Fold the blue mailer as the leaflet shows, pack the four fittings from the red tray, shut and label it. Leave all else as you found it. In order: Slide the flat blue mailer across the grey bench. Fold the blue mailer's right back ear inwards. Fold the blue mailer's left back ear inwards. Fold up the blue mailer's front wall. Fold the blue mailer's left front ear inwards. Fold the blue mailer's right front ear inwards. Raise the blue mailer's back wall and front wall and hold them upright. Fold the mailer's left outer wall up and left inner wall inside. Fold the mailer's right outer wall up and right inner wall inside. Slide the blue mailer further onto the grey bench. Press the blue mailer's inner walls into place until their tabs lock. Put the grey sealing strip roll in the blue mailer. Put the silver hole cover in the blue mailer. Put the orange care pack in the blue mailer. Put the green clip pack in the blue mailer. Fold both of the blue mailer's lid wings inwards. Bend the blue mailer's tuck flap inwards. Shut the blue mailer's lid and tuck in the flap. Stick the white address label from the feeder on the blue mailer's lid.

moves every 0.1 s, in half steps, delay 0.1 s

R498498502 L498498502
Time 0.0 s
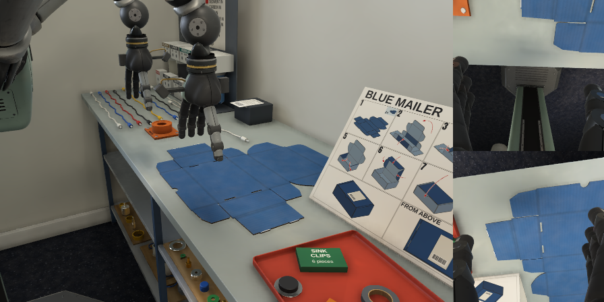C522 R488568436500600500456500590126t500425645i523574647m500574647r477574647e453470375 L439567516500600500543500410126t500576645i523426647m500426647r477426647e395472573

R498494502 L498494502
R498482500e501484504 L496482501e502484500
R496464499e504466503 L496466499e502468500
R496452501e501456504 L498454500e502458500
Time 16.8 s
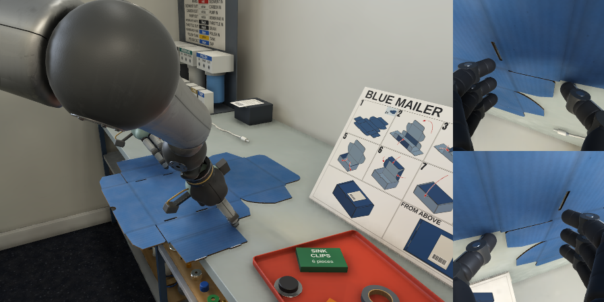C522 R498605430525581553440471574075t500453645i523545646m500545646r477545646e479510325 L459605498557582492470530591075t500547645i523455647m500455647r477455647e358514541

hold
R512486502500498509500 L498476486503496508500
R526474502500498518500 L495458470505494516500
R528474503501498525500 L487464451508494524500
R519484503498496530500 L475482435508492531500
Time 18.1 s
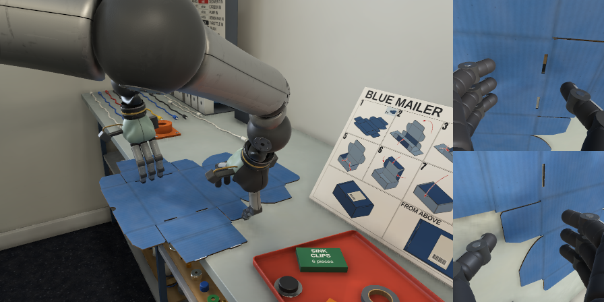C522 R508599431476583551458444571074t500453645i523545646m500545646r477545646e483506340 L448603471506600504451499587075t500547645i523455647m500455647r477455647e401502521

R495514504501500503500 L492522498506500488500
L491508495510500480500
L491504495512500477500
R498500499500500500500 L493506496512502477500i500499500
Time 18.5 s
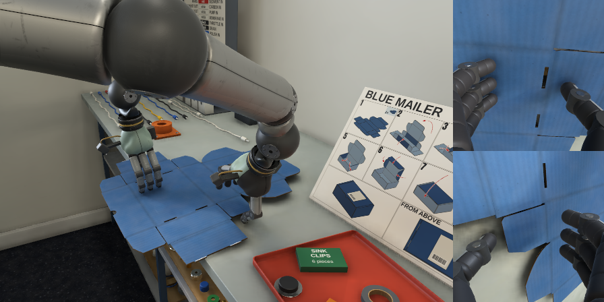C522 R507601433471581551460441571074t500453645i523545646m500545646r477545646e483508343 L447609471512599507451500587075t500547645i523455647m500455647r477455647e401505521

L495504497
L496500498504500497500
L498500499503500499500
Li500499500
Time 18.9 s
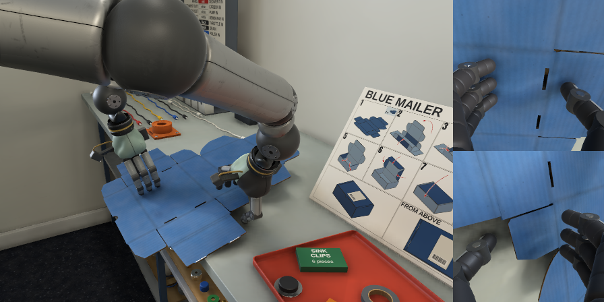C522 R507601433471581551461441571074t500453645i523545646m500545646r477545646e483509343 L446609471522597512451500587075t500547645i523455647m500455647r477455647e401506521

Li500498500
hold
hold
R497496501
hold
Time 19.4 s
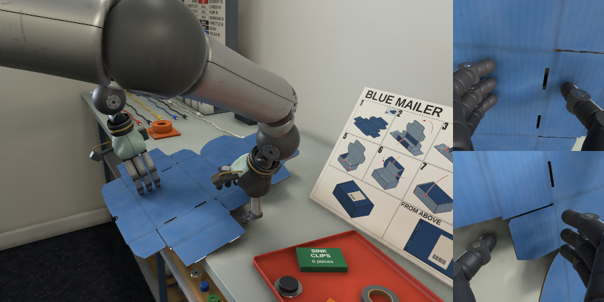C522 R507601433471581551460441571074t500453645i523545646m500545646r477545646e483509343 L446609471522597513451500587075t500547645i523455646m500455647r477455647e401506521

R497498501
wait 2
Lm500499500
R494498508502500501500 Li500497501
R486498518504500502500
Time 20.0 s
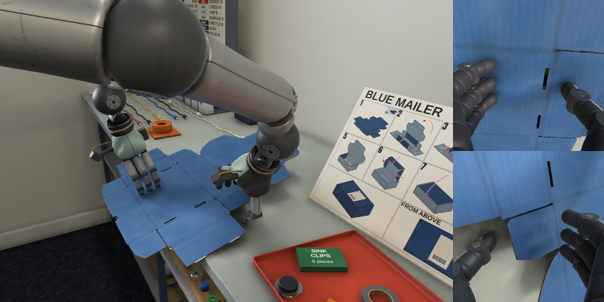C522 R507601433471581551460441571074t500453645i523545646m500545646r477545646e483509343 L446609471522597513451500587075t500547645i523455646m500455647r477455647e401506521

R482498527504500502500 L501500503497500505500
R480498530504500502500 L504500505492498516500i500498500
R484496523 L508498506488498523500
R492490512502500501500 L510498507487500525500
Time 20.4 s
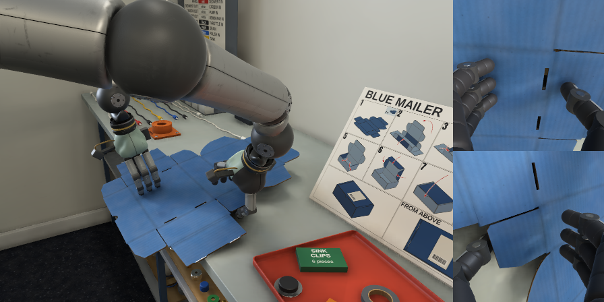C522 R504601438470579553461439569074t500453645i523545646m500545646r477545646e483510345 L446609471517598509451500587075t500547645i523454647m500454647r477455647e400506521

R490476515495500497500e503478515 L508502506488500523500
R483462529481500488500 L508504506488498523500m500501500
R471458548471500483500 L504506505491498518500i500500499r500499500
R461466566467500481500
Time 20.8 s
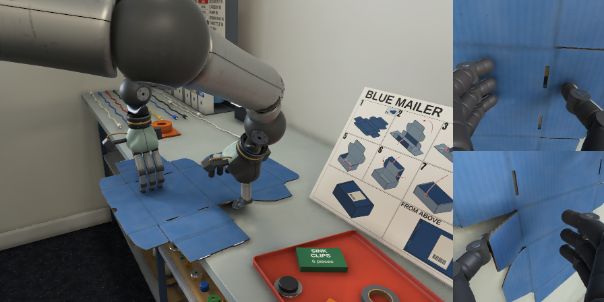C522 R502597442473583549459444572075t500453645i523545646m500545646r477545646e484506348 L448609472499600499452500587075t500547645i523453647m500455647r477456646e402505520

R458488573467500481500 Li500501500
R458516573467500481500 Lr500498501
R461542567467500481500 L499506502r500498501
R468562553470500484500 Li500501500m500499500
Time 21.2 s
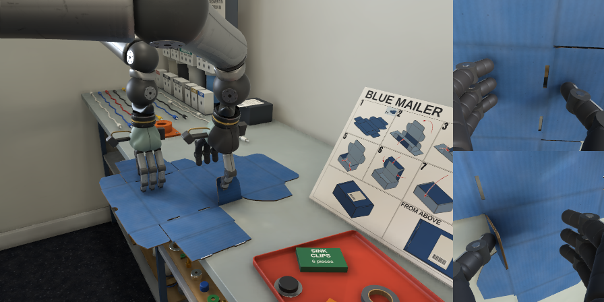C522 R494595457485595526453470583075t500453645i523545646m500545646r477545646e482499372 L448609472497600497451501587075t500547645i523454646m500455647r477455646e402506520

R477556535479500489500
R490528515490500493500
R499484502501500498500e497484505 Lr500498502
R498442499509500505500
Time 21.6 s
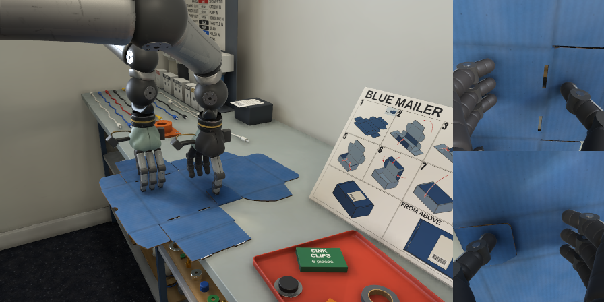C522 R489605465494599510452488587075t500453645i523545646m500545646r477545646e474503392 L448609472497600496452502587075t500547645i523454646m500454647r477454646e402506520

R501418494514500507500
R510414480516500508500
R522422462515500510500
R532436442515500510500
